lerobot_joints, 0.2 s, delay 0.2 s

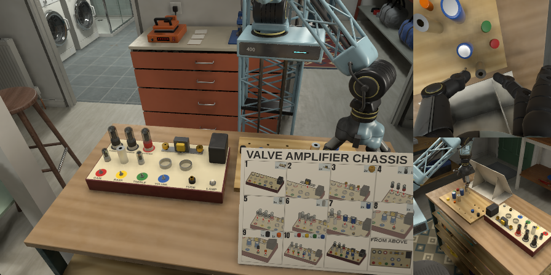R joints 2 54 45 101 -49 45 -13, 655 332 108, 0 6 -100, 18 98 6, 49, tips 0 -38 176, 30 122 159, 0 35 178, -30 124 157. Torso joints 559. Base. Camera 1363 160 708, -74 -29 -61, -33 94 -5
{"j1.pos": 2.2, "j2.pos": 54.1, "j3.pos": 44.7, "j4.pos": 100.5, "j5.pos": -49.3, "j6.pos": 45.2, "j7.pos": -13.4, "grip.pos": 32, "thumb_x.pos": 0.0, "thumb_y.pos": -37.7, "thumb_z.pos": 176.0, "index_x.pos": 30.3, "index_y.pos": 122.4, "index_z.pos": 159.1, "middle_x.pos": 0.0, "middle_y.pos": 34.9, "middle_z.pos": 178.1, "ring_x.pos": -30.3, "ring_y.pos": 124.3, "ring_z.pos": 157.2, "t1.pos": 559.4, "forward.pos": 0.0, "left.pos": 0.0, "turn_left.pos": 0.0}

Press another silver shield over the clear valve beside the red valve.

{"j1.pos": 2.1, "j2.pos": 54.2, "j3.pos": 44.5, "j4.pos": 100.5, "j5.pos": -49.3, "j6.pos": 45.1, "j7.pos": -13.4, "grip.pos": 33, "thumb_x.pos": 0.0, "thumb_y.pos": -38.4, "thumb_z.pos": 175.6, "index_x.pos": 30.3, "index_y.pos": 125.6, "index_z.pos": 155.9, "middle_x.pos": 0.0, "middle_y.pos": 35.3, "middle_z.pos": 178.1, "ring_x.pos": -30.3, "ring_y.pos": 124.2, "ring_z.pos": 157.3, "t1.pos": 559.4, "forward.pos": -0.1, "left.pos": 0.0, "turn_left.pos": 0.0}
